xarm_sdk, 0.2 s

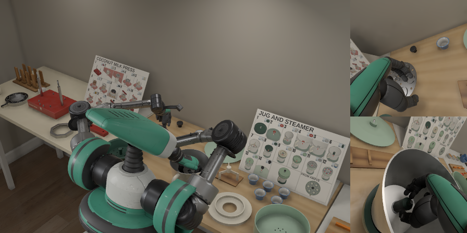R 413 2 82, -1 0 -100, 75 -66 0, 34, tips 15 22 124, 24 72 126, 6 72 125, -10 40 66, -21 39 60. L 585 265 146, -1 0 -100, -90 -43 1, 38, tips 15 -20 124, 24 -73 125, 6 -74 125, -10 -40 66, -21 -39 60. Base. Camera -666 -752 1234, 67 51 -54, 60 -80 -2
right.set_servo_cartesian([413.2, 1.9, 82.4, -179.7, 0.3, 48.7])
right.set_gripper_position(304)
right.move_thumb(14.8, 22.2, 124.2)
right.move_index(23.7, 71.7, 125.7)
right.move_middle(6.3, 71.6, 125.4)
right.move_ring(-10.1, 39.9, 66.2)
right.move_little(-21.1, 39.0, 59.8)
left.set_servo_cartesian([585.1, 264.8, 145.8, 179.6, 0.1, -64.5])
left.set_gripper_position(337)
left.move_thumb(15.0, -20.4, 124.4)
left.move_index(23.6, -73.3, 125.1)
left.move_middle(6.3, -73.6, 125.2)
left.move_ring(-9.9, -40.1, 66.2)
left.move_little(-21.4, -39.0, 59.8)
base.move(0.0, 0.0, 0.0)

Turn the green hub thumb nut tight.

right.set_servo_cartesian([412.9, 2.8, 82.0, -179.9, -0.2, 76.7])
right.set_gripper_position(222)
right.move_thumb(14.8, 26.2, 124.2)
right.move_index(23.7, 65.7, 125.7)
right.move_middle(6.3, 66.6, 125.4)
right.move_ring(-10.4, 40.4, 65.7)
right.move_little(-20.9, 39.0, 59.8)
left.set_servo_cartesian([585.6, 264.6, 145.3, 179.6, 0.1, -64.4])
left.set_gripper_position(338)
left.move_thumb(15.0, -20.2, 124.5)
left.move_index(23.6, -73.4, 125.1)
left.move_middle(6.3, -73.8, 124.9)
left.move_ring(-10.0, -39.6, 66.2)
left.move_little(-21.0, -38.7, 60.0)
base.move(0.1, 0.2, 0.0)
